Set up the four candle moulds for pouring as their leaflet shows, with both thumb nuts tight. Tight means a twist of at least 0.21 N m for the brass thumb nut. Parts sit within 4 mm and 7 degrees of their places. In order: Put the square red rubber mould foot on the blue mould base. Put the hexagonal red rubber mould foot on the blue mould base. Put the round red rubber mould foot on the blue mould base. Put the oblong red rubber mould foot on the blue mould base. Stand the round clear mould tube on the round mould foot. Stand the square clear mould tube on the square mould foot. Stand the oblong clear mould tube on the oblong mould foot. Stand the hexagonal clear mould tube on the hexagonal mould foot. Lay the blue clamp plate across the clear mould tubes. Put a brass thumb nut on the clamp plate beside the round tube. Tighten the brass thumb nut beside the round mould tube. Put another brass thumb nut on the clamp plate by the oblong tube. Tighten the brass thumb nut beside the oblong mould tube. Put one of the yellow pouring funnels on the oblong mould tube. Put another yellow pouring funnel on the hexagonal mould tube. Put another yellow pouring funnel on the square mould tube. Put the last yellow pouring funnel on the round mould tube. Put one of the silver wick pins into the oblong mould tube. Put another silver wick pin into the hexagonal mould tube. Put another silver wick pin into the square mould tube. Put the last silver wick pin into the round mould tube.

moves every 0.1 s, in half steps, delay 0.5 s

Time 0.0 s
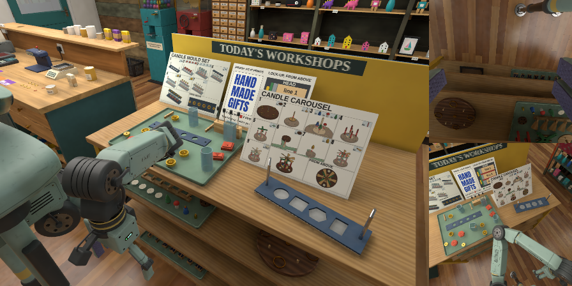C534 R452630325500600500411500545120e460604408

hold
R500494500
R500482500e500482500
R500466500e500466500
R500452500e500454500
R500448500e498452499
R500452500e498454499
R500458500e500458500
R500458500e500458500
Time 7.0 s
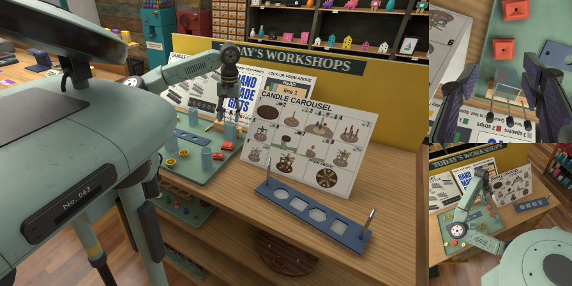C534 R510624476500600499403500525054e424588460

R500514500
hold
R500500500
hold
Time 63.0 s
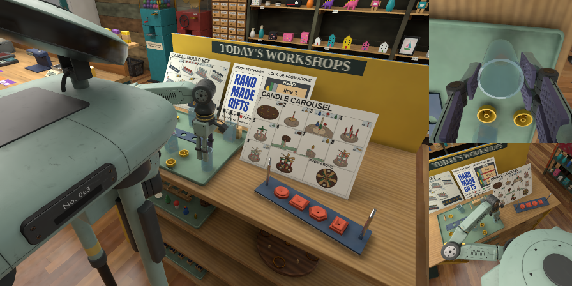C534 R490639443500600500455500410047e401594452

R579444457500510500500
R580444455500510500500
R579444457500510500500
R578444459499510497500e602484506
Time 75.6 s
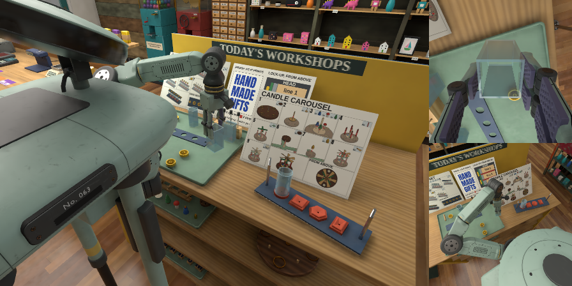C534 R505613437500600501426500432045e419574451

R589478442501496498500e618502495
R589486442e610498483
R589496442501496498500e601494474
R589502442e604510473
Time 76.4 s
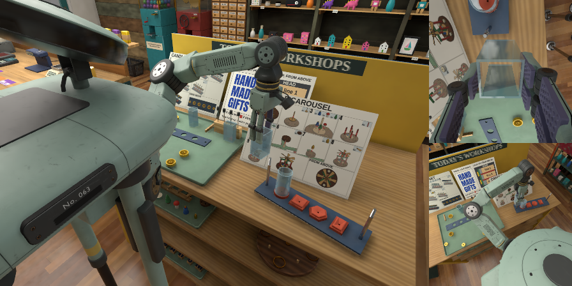C534 R540603414499600500429500429045e467571451

R548574472499498497500
R522584489
R508578498
R503564499
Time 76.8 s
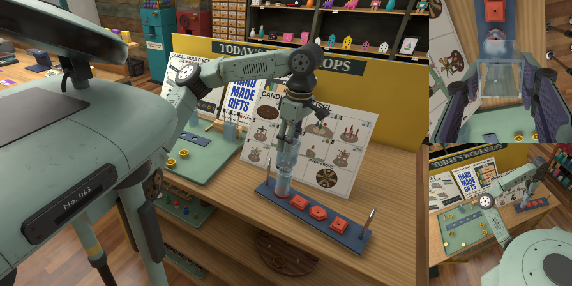C534 R561608400499600501431500427045e487574444

R500546500
R499530502
R499514502
hold
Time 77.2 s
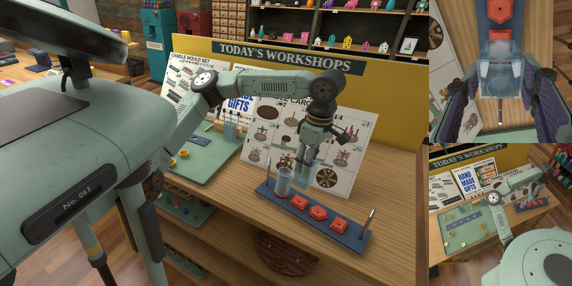C534 R568622396500600500432500427045e494580444

R500500500
hold
hold
R500502500
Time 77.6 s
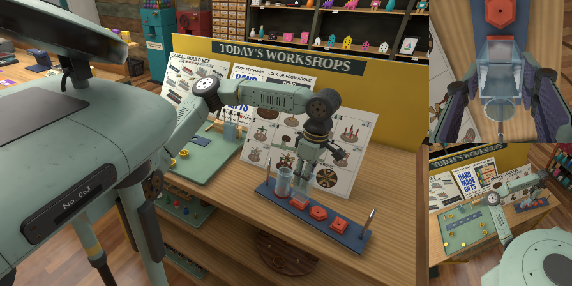C534 R568631396500600500432501427045e494583445

R500506500
R500510500
R500510500
R500510500
R500512500
R499512502
R499510502
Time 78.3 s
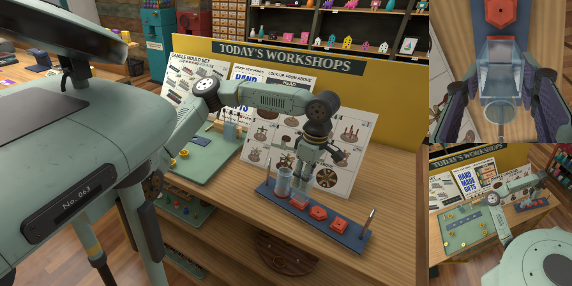C534 R568632396500600500432500427045e494584446

R500508500
R500506500
R500506500
R500504500
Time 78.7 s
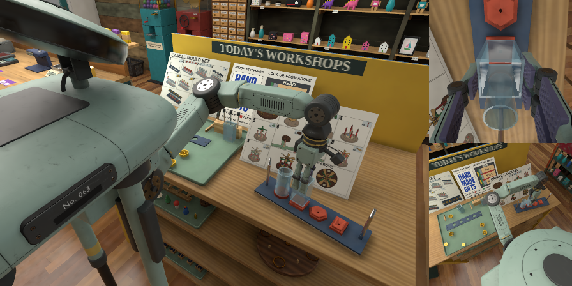C534 R568635396500600500432500427045e494585446

R500504500
R500504500
R500500500
R500498500
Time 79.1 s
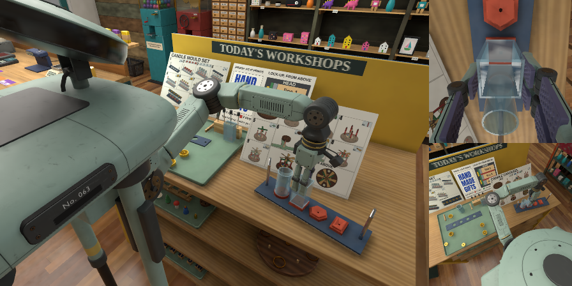C534 R568636396500600500432500427045e494585446

hold
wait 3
R500500500500500500523
R500498500
hold
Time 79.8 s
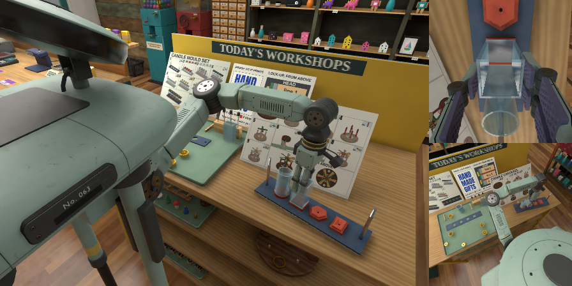C534 R568636396500600500432500427045e494585446

hold
hold
hold
hold
hold
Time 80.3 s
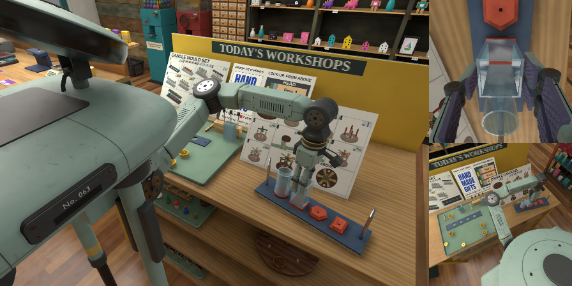C534 R568636396500600500432500427058e494585446

R500482500499500502500
R498462503
R489444512500506500500
R475440525500514500500
R453448547500522500500
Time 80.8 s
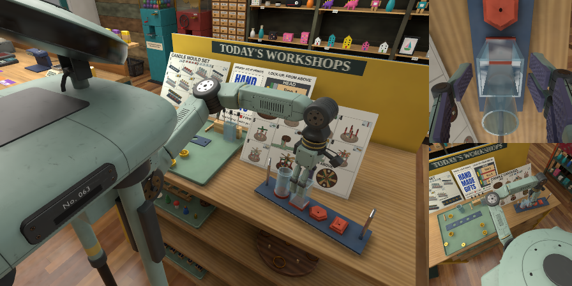C534 R568636396500600500432500427068e494585446

R436462565500530500500
R430472576500534500500
R428474579501536503500
R430476580501538503500
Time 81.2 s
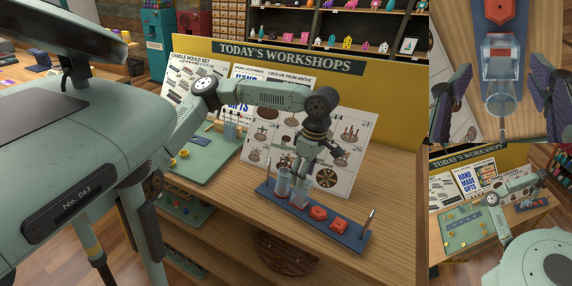C534 R566626398500600500429500430068e491581446

R433478579501538503500
R434480585502536501500e421508522
R438482587500536500500e418498516
R441486589499538502500e418490507
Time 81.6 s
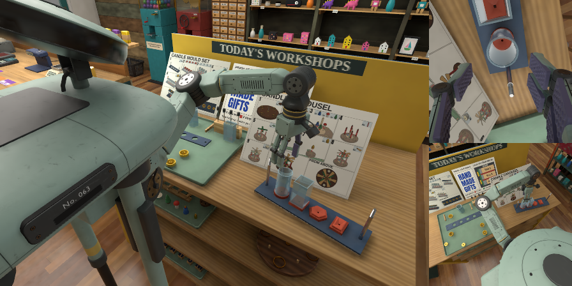C534 R551618413500600500414500449068e475582455

R446488589501538503500e427492503
R451492592502536501500e434490500
R455492594502536501500e439492498
R457496597500536500500e453502499
